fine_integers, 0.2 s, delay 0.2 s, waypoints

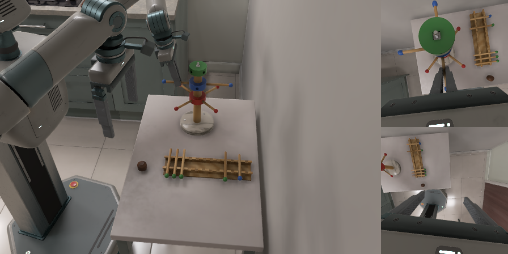R 497 -156 483, 0 0 -100, 0 -100 0, 128. L 470 341 221, 23 5 -97, 21 -98 0, 8. Base. Camera 861 -749 1082, -22 69 -69, 95 30 0
49742,-15596,48284,31412,-4,-18,12800,46950,34080,22083,-30772,-3288,-3741,816,0,0,0

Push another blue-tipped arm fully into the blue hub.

49797,-15491,48274,31416,1,-5,12800,48465,34405,22233,-30620,-3396,-4245,16,-4,-1,3
